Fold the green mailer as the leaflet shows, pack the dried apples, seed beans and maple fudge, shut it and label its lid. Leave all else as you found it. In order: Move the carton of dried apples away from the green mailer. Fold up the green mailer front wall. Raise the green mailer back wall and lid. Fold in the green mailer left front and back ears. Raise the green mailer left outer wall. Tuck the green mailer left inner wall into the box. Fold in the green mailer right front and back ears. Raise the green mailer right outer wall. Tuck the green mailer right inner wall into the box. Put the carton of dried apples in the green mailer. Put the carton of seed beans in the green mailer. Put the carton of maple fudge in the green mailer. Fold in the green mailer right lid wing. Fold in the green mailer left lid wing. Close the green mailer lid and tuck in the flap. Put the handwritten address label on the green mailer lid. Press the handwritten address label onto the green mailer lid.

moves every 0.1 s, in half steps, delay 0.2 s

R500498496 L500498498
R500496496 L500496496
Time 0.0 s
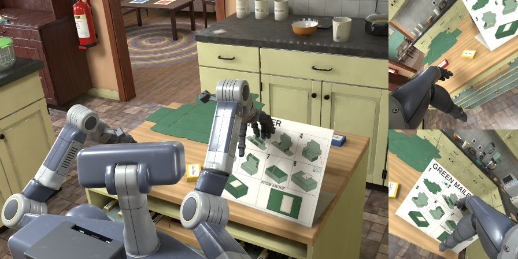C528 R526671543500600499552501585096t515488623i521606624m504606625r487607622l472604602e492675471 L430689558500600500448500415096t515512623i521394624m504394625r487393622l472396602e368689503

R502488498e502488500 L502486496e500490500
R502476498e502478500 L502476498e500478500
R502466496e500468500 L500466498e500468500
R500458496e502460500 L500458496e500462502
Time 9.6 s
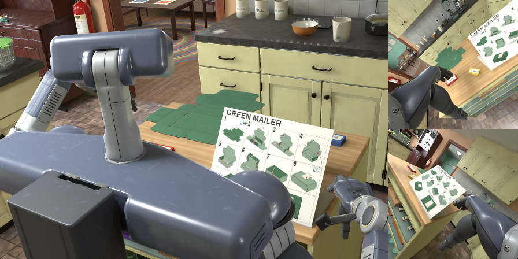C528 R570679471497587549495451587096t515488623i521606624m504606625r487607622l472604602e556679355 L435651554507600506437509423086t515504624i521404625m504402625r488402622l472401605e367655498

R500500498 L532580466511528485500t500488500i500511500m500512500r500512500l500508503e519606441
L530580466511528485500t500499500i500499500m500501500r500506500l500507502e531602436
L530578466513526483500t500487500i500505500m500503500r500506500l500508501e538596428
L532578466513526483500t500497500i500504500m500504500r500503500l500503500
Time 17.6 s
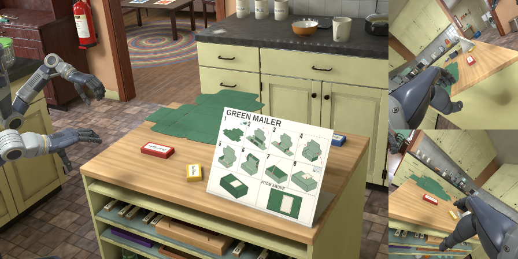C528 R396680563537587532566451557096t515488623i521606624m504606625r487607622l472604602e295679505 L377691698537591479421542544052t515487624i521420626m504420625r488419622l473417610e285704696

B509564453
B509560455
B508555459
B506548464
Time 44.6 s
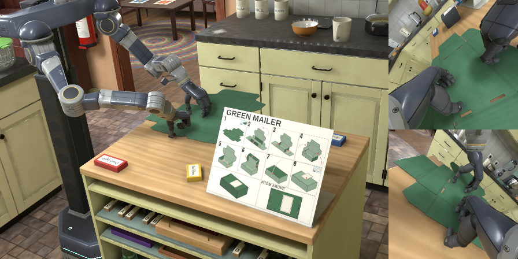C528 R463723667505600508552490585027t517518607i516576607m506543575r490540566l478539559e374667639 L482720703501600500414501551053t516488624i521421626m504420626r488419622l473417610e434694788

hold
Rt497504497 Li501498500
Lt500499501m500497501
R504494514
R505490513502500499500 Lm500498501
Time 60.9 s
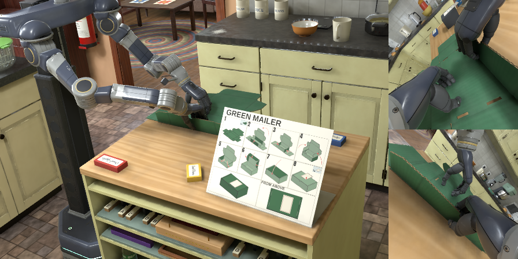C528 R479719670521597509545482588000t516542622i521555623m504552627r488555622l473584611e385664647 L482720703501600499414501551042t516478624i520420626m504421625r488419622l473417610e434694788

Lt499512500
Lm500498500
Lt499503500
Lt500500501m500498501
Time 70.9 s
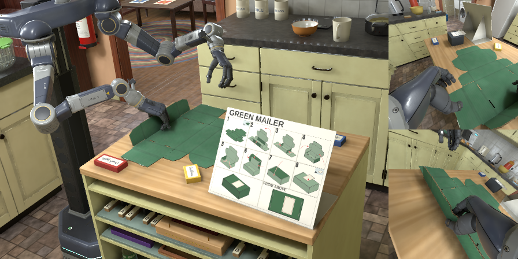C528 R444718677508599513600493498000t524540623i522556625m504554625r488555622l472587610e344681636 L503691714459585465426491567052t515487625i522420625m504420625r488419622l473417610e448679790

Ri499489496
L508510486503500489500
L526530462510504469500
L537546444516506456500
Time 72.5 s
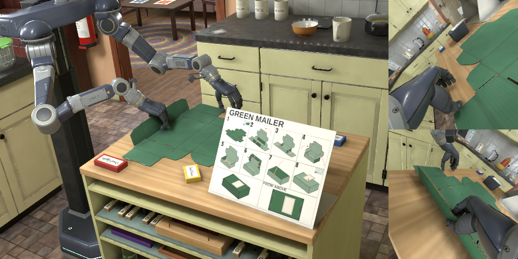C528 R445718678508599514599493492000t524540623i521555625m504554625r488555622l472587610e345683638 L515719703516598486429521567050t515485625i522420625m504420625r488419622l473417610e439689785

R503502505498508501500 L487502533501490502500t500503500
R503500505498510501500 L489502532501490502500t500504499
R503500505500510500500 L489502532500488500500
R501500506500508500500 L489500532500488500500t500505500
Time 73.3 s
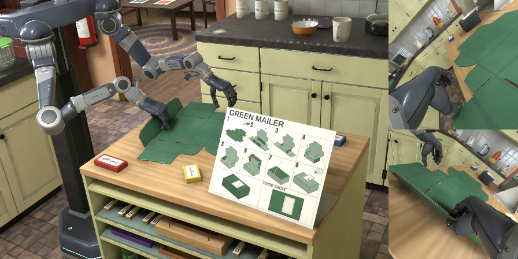C528 R446718680510599512597493478000t522540623i521554625m504554625r488555622l472587610e347686641 L511719717518598488418521554052t514487624i522420625m504420625r488419622l473417610e429697791

R499504503 L502468508e517488506
R498504501498500501500m501499500 L511454498t501500500
R497506499i499490496m501498501 L513450495t500498500
Ri499489496m501497501 L509460495
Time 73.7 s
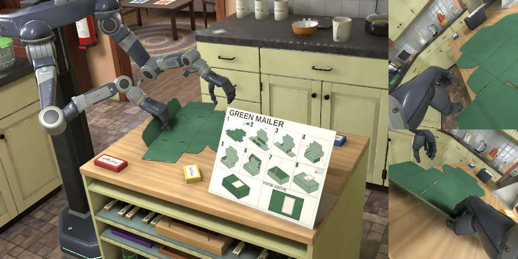C528 R447719680511599512596493474000t522539624i521554625m504555625r488555622l472587610e348687642 L510715720518598489416521550054t515489624i522420625m504420625r488419622l473417610e428697793

Ri499489495m500497500 L503480498
R498504501m500496499
Ri499489495m499497497
hold
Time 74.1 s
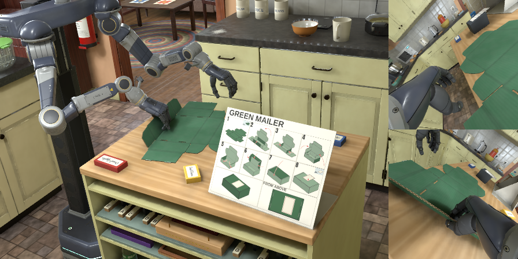C528 R447719680511599511596493474000t522539624i522553625m504554626r488555622l472587610e348687642 L512708720518598489416521550052t515487624i522420625m504420625r488419622l473417610e433694792

R497502499500500500500t495513495i498495498m500494497r500494500l500495499
R498502501500502496500t497529486i497486494m501490496l500486499
R498502501498502492500t501540475i497479489m501486494l500479499
R499504498498502492500i499478489r501492496l500476500
R499504498498502492500r502491496l501478500
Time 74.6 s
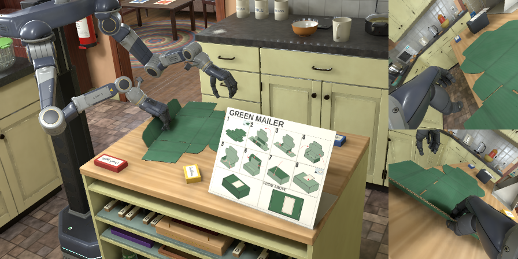C528 R447719680512599511596491474000t520539624i521553624m504553625r487552623l472580610e348688643 L512708720518598489416521550052t515487624i522420625m504420625r488419622l473417610e433694792

R499504498498502492500m504487493
R498504501500502496500i499477488r501494497
R498504501501502497500i500476487r500497499
hold
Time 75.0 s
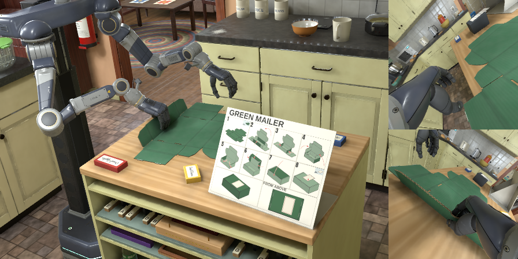C528 R448719680519598508595483474000t520541623i520554625m501551625r488548621l472553610e345690645 L512708720518598489416521550052t515487624i522420625m504420625r488419622l473417610e433694792

hold
hold
Rm503490495r501498499 B500501499
R497504499501500502500 B501503497
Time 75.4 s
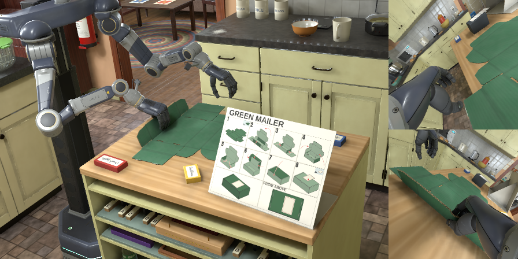C528 R448719680521597508595482474000t520541623i520553625m502550624r487548621l473551609e344691645 L512708720518598489416521550052t515487624i522420625m504420625r488419622l473417610e433694792

R497504502 B501505495
R497504502501498502500 B501507493
R497504502501496502500 B502508490
R495504503501496502500 B503510488
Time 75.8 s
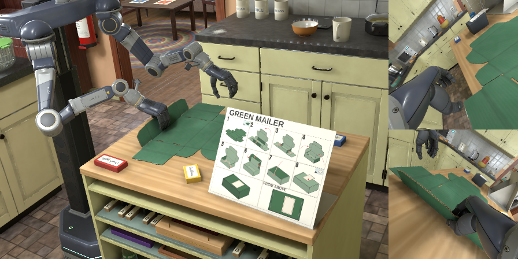C528 R448719680521597508595482473000t520541623i520553625m502551625r488548621l473551609e343690646 L513708719518598489416521551052t515487624i522420625m504420625r488419622l473417610e434694792

R494504501501496502500 B503511487
R494504501501496502500 B503513486
R494504502501494502500 B503514485
R494504502501494502500i499475486 B503514483
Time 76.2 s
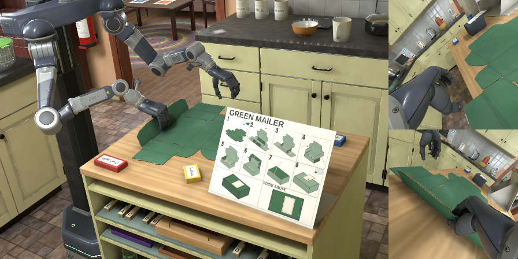C528 R448719680521597509595482473000t520541623i520553625m502551625r488548621l473551609e342690648 L515708716517598488418521554052t515487624i522420625m504420625r488419622l473417610e438694792

R495504503500494500500 B503515483
R492504503500494500500 B504516483
R492504503501494502500 B504515482
R494504505501494502500 B504515482
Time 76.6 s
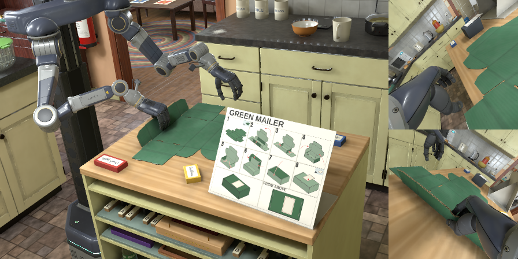C528 R447719680521597508595482473000t521541623i521553625m502550625r488548621l473551609e340689653 L518708712517598488422521558052t515487624i522420625m504420625r488419622l473417610e446694792

R494504502501494502500 B504515483
R494504502500494503500e500486487 B503515484
R494504502500494503500 B503513485
R494504502501494502500 B503512486
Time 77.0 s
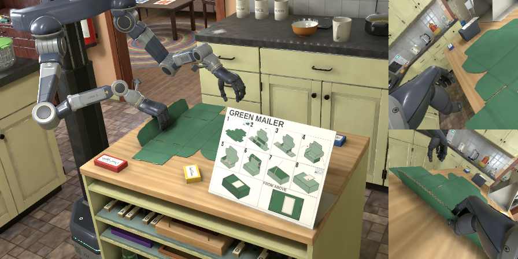C528 R448719680521597509595482473000t521541623i521553625m502550625r488548621l473551609e338688656 L520708708516598487424521562052t515487624i522420625m504420625r488419622l473417610e452694791

R494504502 B503511487
R494504502501496502500 B502510489
B502508491
R496504501500498500500 B501506493
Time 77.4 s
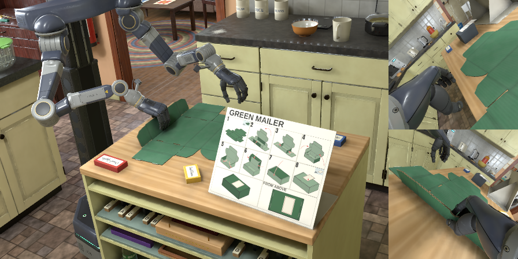C528 R448719680521597509595482473000t521541623i521553625m502550625r488548621l473551609e337685658 L522708704516598486427521565052t515487624i522420625m504420625r488419622l473417610e457694791

R496504501500498500500 B501504495
hold
hold
Rr500499499
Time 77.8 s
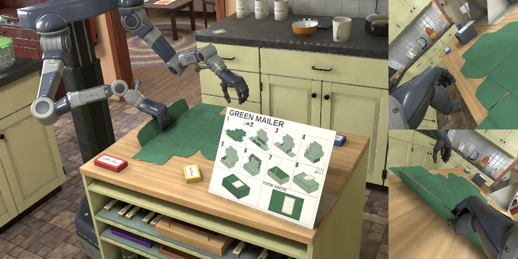C528 R447719680521597508595482473000t521541623i521553625m502550625r488548621l473551609e337685660 L523708703515598486428521566052t515487624i522420625m504420625r488419622l473417610e460694790

hold
hold
R499496501501500499500 L510464502497498503500t500504500i499496500m500496500r500496500l500496500
R497494500 L518434502495496507500
R497492500501500499500i498474485r499500500 L513434505492492515500
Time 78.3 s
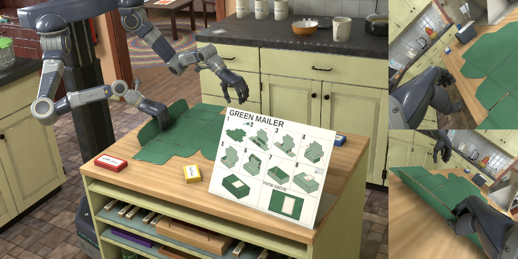C528 R447719680521597508595482473000t521541623i521553625m502550625r488548621l473551609e337685660 L523708703515598486428521566052t515487624i522420625m504420625r488419622l473417610e460694790

R497492500503500500500 L500454506488488525500
R497490500504500499500 L494466505483484532500
R497490500506500497500 L491472505481482533500
R497486500506502497500 L488478505481482536500
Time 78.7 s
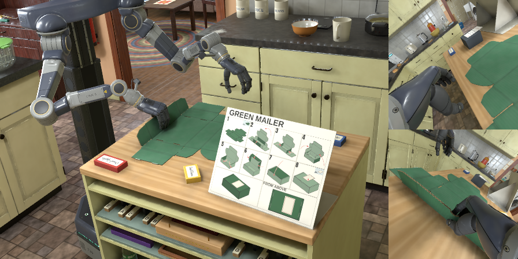C528 R447718680522597510595481473000t521541623i521553625m502550625r487548621l473551609e336684660 L525696703505598480422516561060t515491624i521416625m504416625r488415622l472413609e466689788

R497482497507502496500 L487482504480480537500
R497480497507500496500 L486486505480480537500
R497480497509500495500 L486490505480480537500
R496480498510500496500t501537477m503491496r502495498 L488492505478480539500e499502501
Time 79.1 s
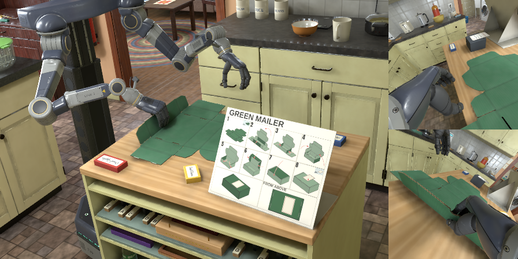C528 R447715679524596513594480472000t521541623i521553625m502550625r487548621l473551609e335684660 L522691703483592465412501547060t515491624i521416625m504416625r488415622l472413610e467687786

R494478497510500496500 L493498504480480540500
R496476496510500496500 L498504507480480540500
R495476494510500496500i499474484m501493496r501497499 L498508504478480539500
R495478494510500493500 L503514503480480537500
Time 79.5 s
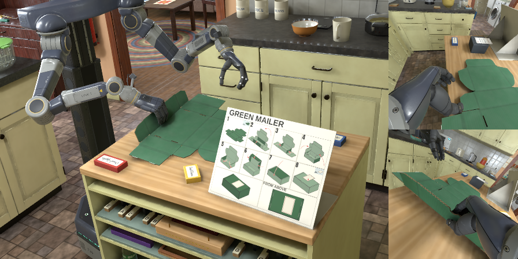C528 R447710679528594521593479471000t521541623i521553625m504550625r488546621l473551609e332682658 L519690703462575446408478534060t515491624i521416625m504416625r488415622l472413610e466689785

R495476494510502493500 L508518503480480537500
R493476493512502495500e488486492 L511524503478480539500
R493476493512500495500 L515530502478480539500
R495478494512500495500i499473484m501493497r500499499 L518534502480480537500
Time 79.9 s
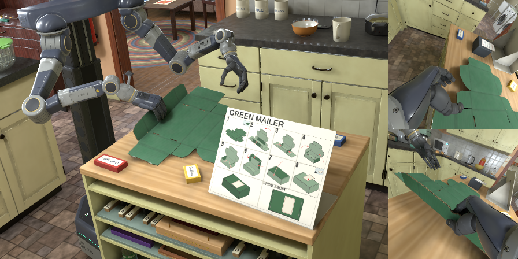C528 R446706677531591526592477469000t521542623i520553624m504550625r488546621l473551609e330681658 L520692703454555431413459526060t515491624i521416625m504416625r488415622l472413610e463691785

R495478494512500495500 L518534502481482536500
R496486496 L511522501488488522500
R497494500
hold
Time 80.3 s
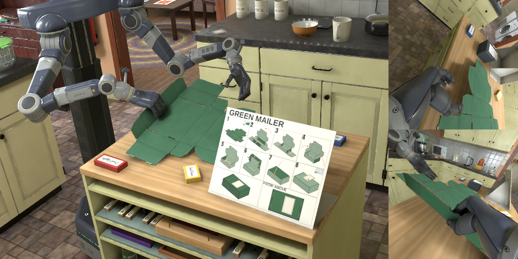C528 R445701676535588533592476468000t521542623i520553624m504550625r488546620l473551609e327678657 L524698703452530417424439522060t515491624i521416625m504416625r488415622l472413610e461693784

hold
hold
hold
Rt501537477m501494498 L501514472500504500500
L501528442500508500500
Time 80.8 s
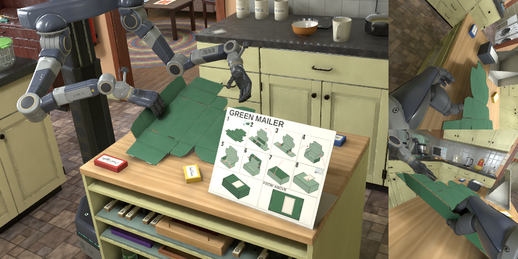C528 R445700676535587534591476467000t521542623i520553624m504550625r488546620l473551609e327678657 L525699703453527416425437521060t515491624i521416625m504416625r488415622l472413610e460693784

L495528426500508500500
L489522426500506500500
L479514427
L472508428
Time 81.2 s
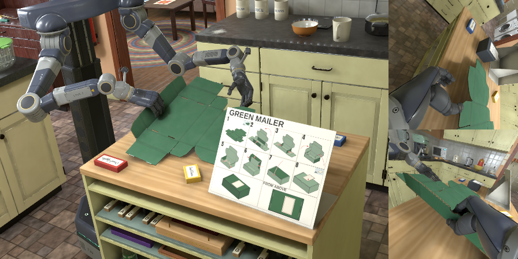C528 R445700676535587534591476467000t522542623i520553624m504550625r488546620l473551609e327678657 L525704693449526418427437525060t515491624i521416625m504416625r488415622l472413610e463690779

L468504429
L468500435
L479500459
hold
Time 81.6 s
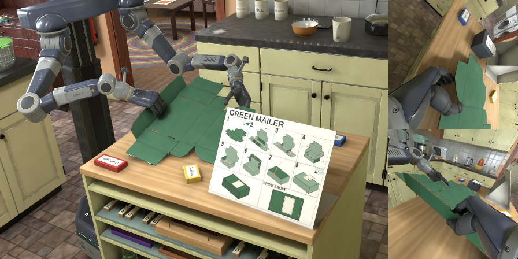C528 R445700676535587534591476467000t521542623i520553625m504550625r488546620l473551609e327678657 L519706676448526419427437526060t515491624i521416625m504416625r488415622l472413610e463687771

hold
hold
hold
hold
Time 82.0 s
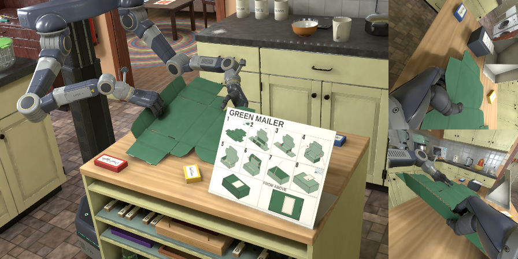C528 R445700676535587534591476467000t521542623i520553625m504550625r488546620l473551609e327678657 L517706671448527419427437526060t515491624i521416625m504416625r488415622l472413610e462687769

R504524510491500505500 L496504504497498500500
R508548517480500510500 L493510507494498503500
R510558520477498516500 L492514510491498505500
R509556519479498522500t502536477i498472483m500495497r499500500 L494514508491496505500
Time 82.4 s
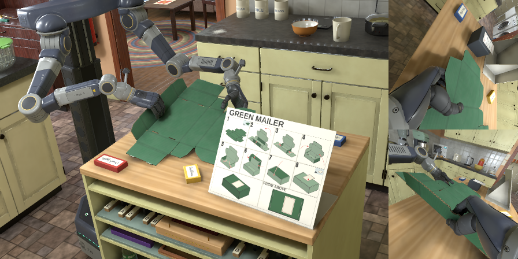C528 R446704677532590529592477469000t521542623i520553625m504550625r488546620l473551609e328679657 L517707671449525418427437526060t515491624i521416625m504416625r488415622l472413610e462688769

R509554513485496528500 L493516507491496505500i501499500
R510548508489496532500t499536477r501497499e565476476 L491514505491498505500
R506528503492498521500r501498499e545478481 L493512504494500503500l497498499
R501510501 L493510501l495498499
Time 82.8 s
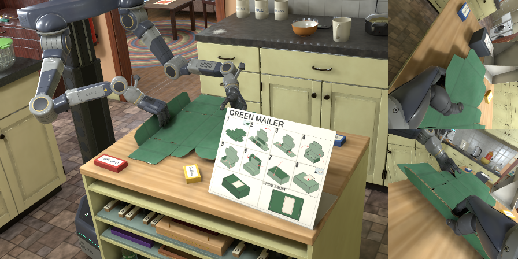C528 R448716679515597517596489473000t522542623i521553625m504550625r487546620l473551609e337680656 L516709673450518415429436529061t515491624i521415625m504416625r488415622l476414610e459691771

R497502500t500536477r500501500 Ll493496499
R497500500501498501500 Ll492495499
Rr500499500 Li500501500l491496500
Rt499536478r501497499
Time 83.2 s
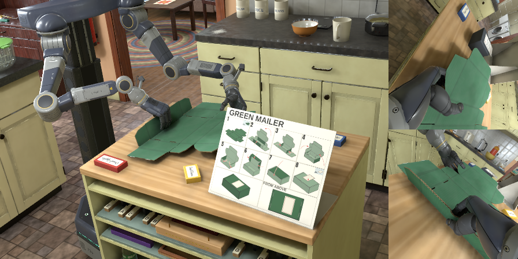C528 R448719679510599514596494474000t522542623i521554625m504550625r488545620l473551609e343678654 L516710673450516415429437530061t515491624i521415625m504416625r488415622l477416609e458691771

Rm500508500 Ll491496500
Rm500510500 Ll491495499
Rm500511501r500499499 Ll490494499
Rm500513502 Ll490493499
Rm500514502 Ll489492499
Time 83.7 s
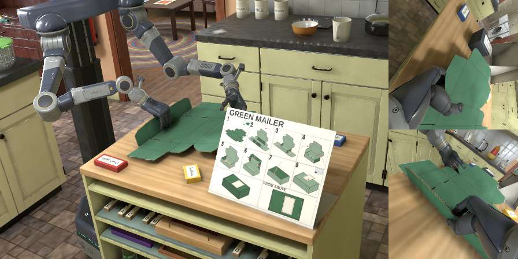C528 R448719679509599515597495474000t522542623i521554625m504556625r489545620l473551609e343678654 L516710673450516415428437530061t515491624i521415625m504416625r488415622l477416609e458691771

Rm500514502
Rm500515502 Ll489492498
Rm499517502
Rm499518502
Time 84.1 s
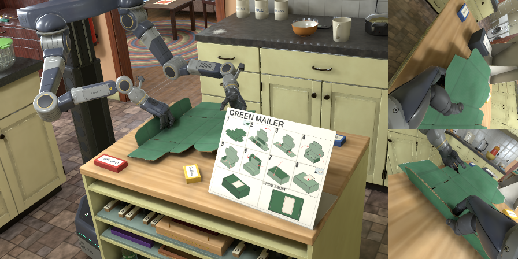C528 R448719679509598514596495474005t522542623i521554625m504569626r488545620l473551609e343678654 L516709673450516415428437530061t515491624i521415625m504416625r488415622l476414609e458691771

Ll489492498
Li500501500l488492498
hold
Ll488491498
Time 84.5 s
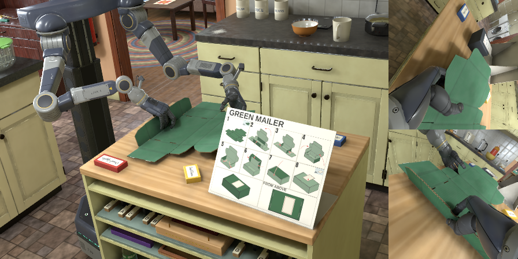C528 R448718679510599514596494474010t522542623i521554625m504580627r488545620l473551609e343678654 L516709673450516415428437530061t515491624i521415625m504416625r488415622l476414609e458691771

L491508502
L480486510499504496500l488491497e494512517
L468462518496508484500l488493497
Rm500507500 L459450524493512474500l489496498
Rm500513501 L458448525490516468500l500503501
